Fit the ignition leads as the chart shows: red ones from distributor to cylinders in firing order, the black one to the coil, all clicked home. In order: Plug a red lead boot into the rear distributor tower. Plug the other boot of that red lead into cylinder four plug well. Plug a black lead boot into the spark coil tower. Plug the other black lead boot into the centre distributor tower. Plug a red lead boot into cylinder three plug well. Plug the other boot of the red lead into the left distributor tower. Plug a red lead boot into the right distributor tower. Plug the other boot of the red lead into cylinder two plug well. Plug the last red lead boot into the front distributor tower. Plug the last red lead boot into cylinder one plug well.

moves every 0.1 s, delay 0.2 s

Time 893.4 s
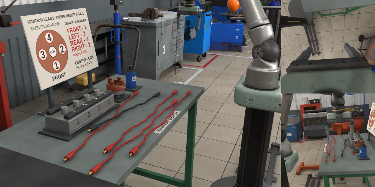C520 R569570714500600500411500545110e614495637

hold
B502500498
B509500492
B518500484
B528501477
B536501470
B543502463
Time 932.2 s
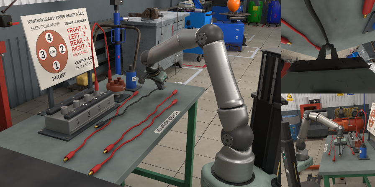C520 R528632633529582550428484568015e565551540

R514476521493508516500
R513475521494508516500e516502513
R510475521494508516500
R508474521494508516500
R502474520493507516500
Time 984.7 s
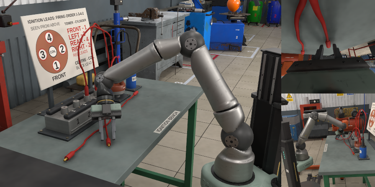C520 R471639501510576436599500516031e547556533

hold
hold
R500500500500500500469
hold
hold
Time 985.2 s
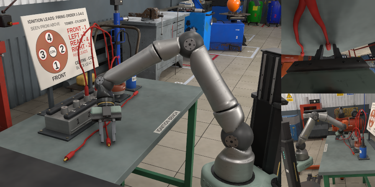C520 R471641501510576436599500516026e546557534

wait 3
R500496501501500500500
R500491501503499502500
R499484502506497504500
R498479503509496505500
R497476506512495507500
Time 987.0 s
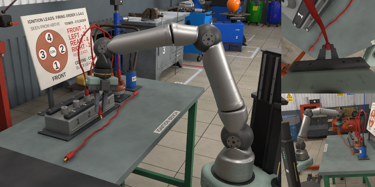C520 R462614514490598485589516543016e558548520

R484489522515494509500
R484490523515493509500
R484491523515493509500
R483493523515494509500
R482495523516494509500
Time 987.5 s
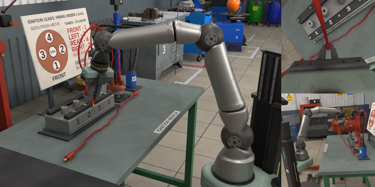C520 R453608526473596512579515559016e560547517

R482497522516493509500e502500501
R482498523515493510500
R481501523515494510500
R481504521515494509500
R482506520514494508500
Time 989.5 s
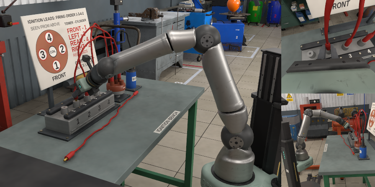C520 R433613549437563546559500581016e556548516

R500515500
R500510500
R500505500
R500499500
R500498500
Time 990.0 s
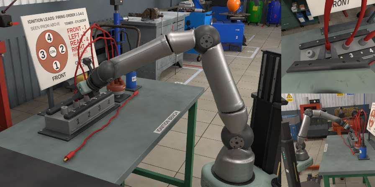C520 R433615549436562546559500581016e556548516

hold
hold
R500498500500500500510
R500498500500500500509
hold
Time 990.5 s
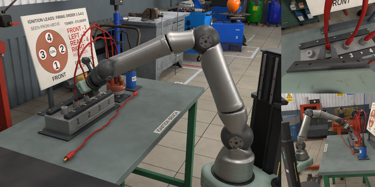C520 R433615549438564545559500581017e556549516

hold
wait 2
R504496498
R508491496500499499500
R514483494501496497500
R520478494502493495500
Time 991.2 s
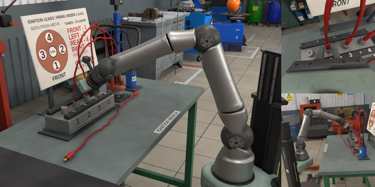C520 R434613548438564545559500581025e556548516

R526473497503490493500
R529472500503488491500
R530474506503487490500
R530478513503485490500
R530482520503485489500
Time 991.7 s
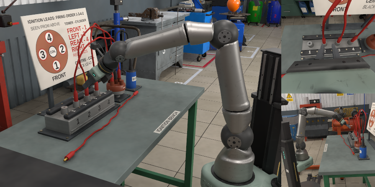C520 R448600547439569538543490589025e570544514

R529485523504485489507
R527490527504484489500
R526494530504484490500
R524498533504485489500
R523500534504485489500
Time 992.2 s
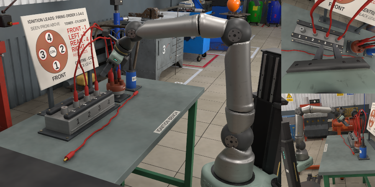C520 R463591560444579526513477597032e580542511

R521503536504485489500
R520505536504485490500
R519508537504485490500
R518509536504486489500
R517511536504486489500e489506525
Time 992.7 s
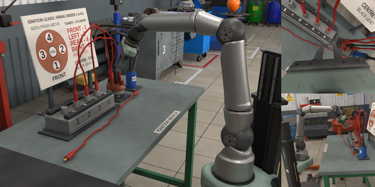C520 R475592579454587517479471593032e578543517

R516513536504485489500e489507526
R516514537504485490500
R513516534504485490500
R514518535504486489500
R512520534504486489500
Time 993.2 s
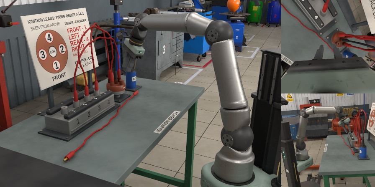C520 R484599599468594513448471581032e571546530

R511522533504485490500
R511524532504485490500
R509527530504485490500
R508530527504486490500
R507532524504486490500
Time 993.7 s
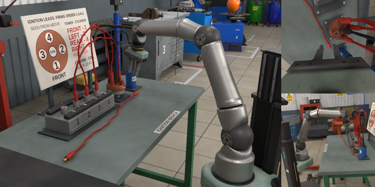C520 R490611618484598513423479560032e564553544

R505534520504486490500
R503534516503489492500
R502530511503492494500
R502522506502495496500
R500514502
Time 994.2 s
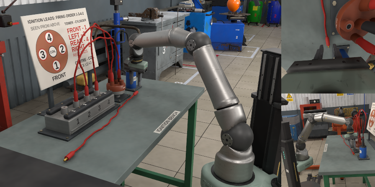C520 R493630629497598517408491538032e557560553

R499507501500499500500
hold
R500500500
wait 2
R500503500
R500507500
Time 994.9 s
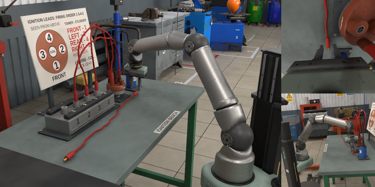C520 R493635630499598518406493534032e556562555

R499511500501501499500
R499514500
R499513500
R500509501
hold
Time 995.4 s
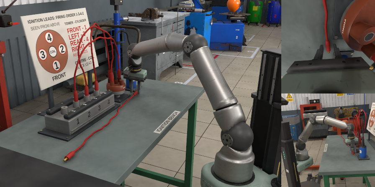C520 R493640630500598519407493535032e555563555

hold
R500500500500500500469
R500500500
hold
hold
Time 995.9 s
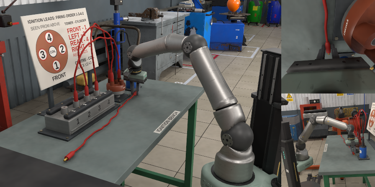C520 R493642630500598519407493535016e554563556

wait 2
R500497500499500501500
R500494500498502503500
R500489499497504505500
R500486499496505508500
R500484499494507511500
R500484499492509513500
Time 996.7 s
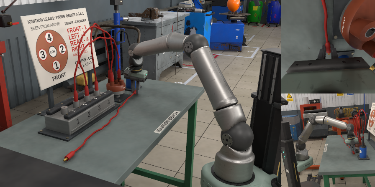C520 R493638630495599516409489539016e557562556

R500483498492510513500
R500484498492510513500
R499484498492510514500
R499484498492510514500
R499484497492509514500
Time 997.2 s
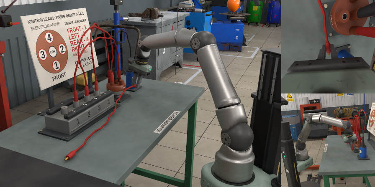C520 R493629629473596505422475557016e565559556

R498484496492509514500
R498484496492510514500
R498484496492510514500e517495498
R498484495492509514500
R498484495492509514500
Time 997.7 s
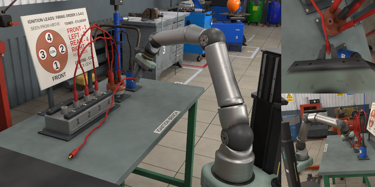C520 R492621628451587498440468573016e572556555

R497485495491510513500
R497485494492510513500
R495485493492509514500
R495485493492509514500
R494487493492510514500
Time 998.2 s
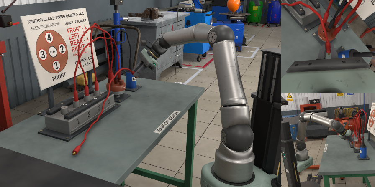C520 R490612624428570497466468588016e581553551

R493487492492510514500
R492489492492509514500
R490490492492509513500
R488493492492510513500
R487496492492510514500
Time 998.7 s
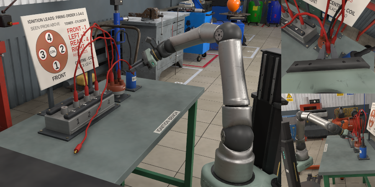C520 R487605621414551502488476596016e584550546

R486500494492510514500
R485503496492509514500
R486505498493508512500
R488506500495508510500
R491505500496506507500
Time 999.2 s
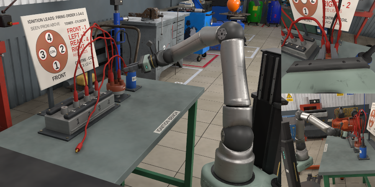C520 R479604617405528513510491599016e585549544

R495504500497503505500
R497502500
hold
hold
hold
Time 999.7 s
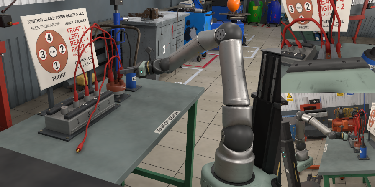C520 R475607617404518519520500598016e584551547

hold
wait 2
R501503500
R501506500499501501500
R500508500
R500509500
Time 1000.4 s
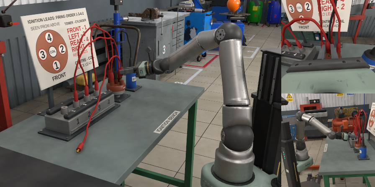C520 R475607617404518519520499598016e584551547

R500511500e502503508
R500512500e503504509
R500514500
R500515500
R500514500
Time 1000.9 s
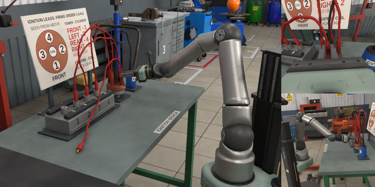C520 R475611617403516520520500598016e585552551

R500510500
R500504500
R500499500
R500498500
hold
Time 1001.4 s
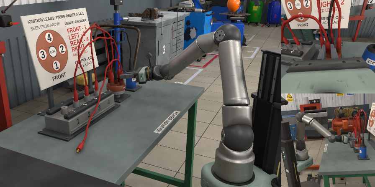C520 R475613617403516520520500598016e584552551

hold
R501498500500500500510
R501498500500500500509
hold
hold
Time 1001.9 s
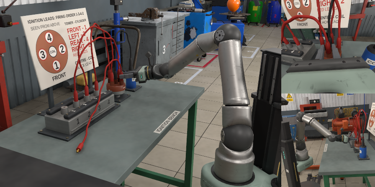C520 R475612617404518520520500598025e584552550

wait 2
R504499498
R509497496499500499500
R516495493497501496500
R520494490494502493500
R521493486492503490500
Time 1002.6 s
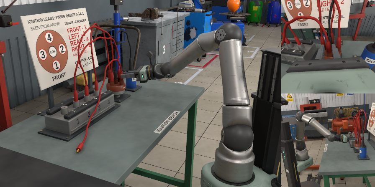C520 R477611616404518520520501598025e585551548

R519493484490504488500
R517494483489504486500
R514495482489505485500
R510494481489505486500
R508494479488506486500
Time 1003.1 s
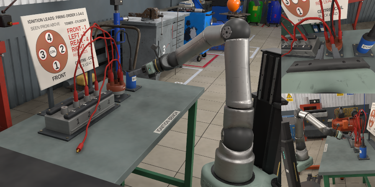C520 R488608608411540521528511595025e586544529

R507495478488506485500
R506495476489506485500
R504496476489506486500
R502496475489507486500
R501496474489507485500
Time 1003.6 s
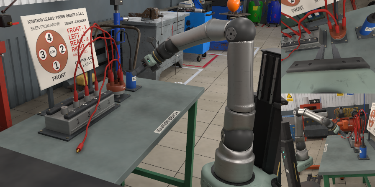C520 R493604595430569518544521587025e585542512

R500496473490507485500
R498496472490507485500
R496497471490508486500
R496498471490508486500
R495497470490508486507
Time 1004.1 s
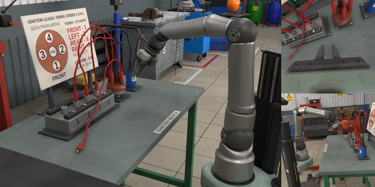C520 R493602582452587512559523577025e584542510

R493497469490509486500
R492498468491509486500
R490498466491509486500e491504527
R489499465491510487500
R488500465491511487500
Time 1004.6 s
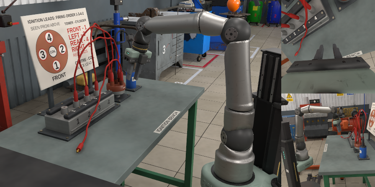C520 R490601565478598501577516562032e581543517

R486500461491511487500
R484501461491511488500
R482502459491512489500
R479505457491513490500
R478506455491513490500
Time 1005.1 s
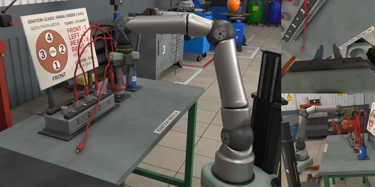C520 R483600544502599487590504543032e570547531

R476508454492514492500e470514510
R474511454492514494500
R472514455492514497500
R470517456493514499500
R470522460493514501500
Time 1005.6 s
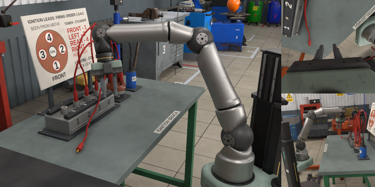C520 R471604519513594470598493519032e554554537

R470527464493514503500
R471533470494512505500e487508502
R473537476496509506500e487509505
R477537485497507505500
R482534491498504504500
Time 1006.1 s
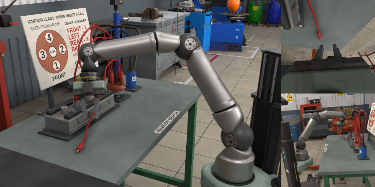C520 R455618497503590456600495495032e543559536

R488526497499502503500
R493516500
R497507501
hold
hold
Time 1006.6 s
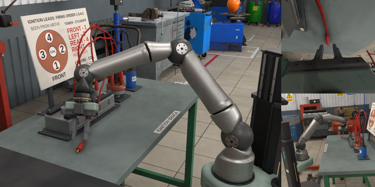C520 R446634492495588453599500488032e536564537

hold
R500503500
R501507500
R501512500
R501515500
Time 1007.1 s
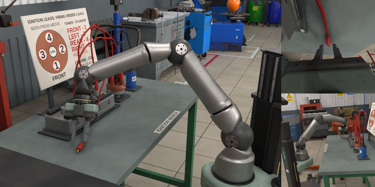C520 R446635492494588453599500488032e536564537

R500513500500499500500
R500509500
R500505500
hold
hold
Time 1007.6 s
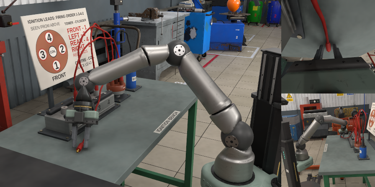C520 R446641492495588453599500489032e535566538

R500500500500500500469
hold
hold
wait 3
R500496500501500501500
R500492501503499501500
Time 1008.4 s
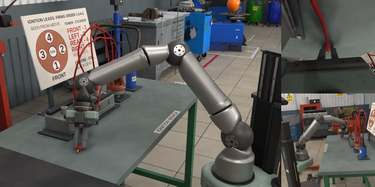C520 R447641492495588453599500489016e535566538

R500487501506497502500
R499484502509496503500
R499479503512494505500e507491487
R499478504515493505500
R499478506516493505500
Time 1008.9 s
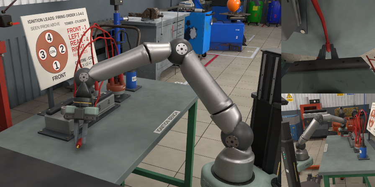C520 R446636493493592461600504493016e537563534

R498479506516492506500
R497480508515492506500
R496479509515493506500
R495480511516493506500
R495481512516492505500
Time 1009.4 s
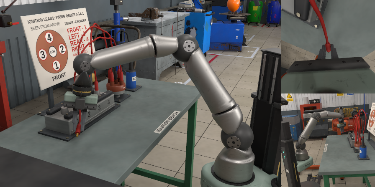C520 R445623497485598489598516512016e541557524

R494483514516492505500
R494484515516493506500
R494484515515493506500
R493486517515492506500
R492487517516492506500e505497497
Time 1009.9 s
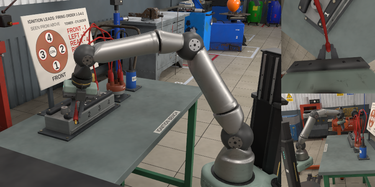C520 R442614503475596513593520530016e544555519

R491488518516493506500
R490490519515493506500
R491491519516492506500
R490493520516492506500
R489495520515493506500
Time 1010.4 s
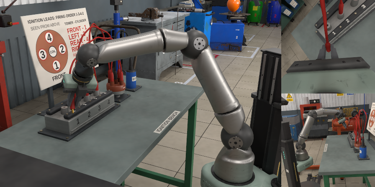C520 R437607513461585535585519549016e547553517

R489497520515493506500
R489498519516492506500
R488501520516493506500
R487504519515493506500
R487506516513493505500
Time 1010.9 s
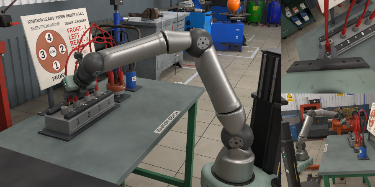C520 R431605524446567551575511565016e550551515

R489506513511494504500
R492505510508496503500
R495504506505498502500
hold
R500501500501499500500
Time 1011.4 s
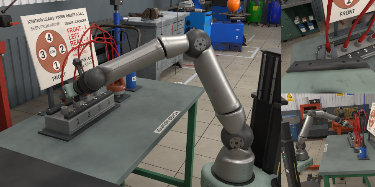C520 R425607532434549558567501575016e548552515

hold
hold
R500502500501501501500
R500505500
R500508500e496502503
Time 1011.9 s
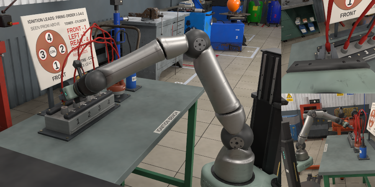C520 R424608533433547558566500575016e548552515

R501510501
R500512500
R500512500
R500515500
R500515500500500500500
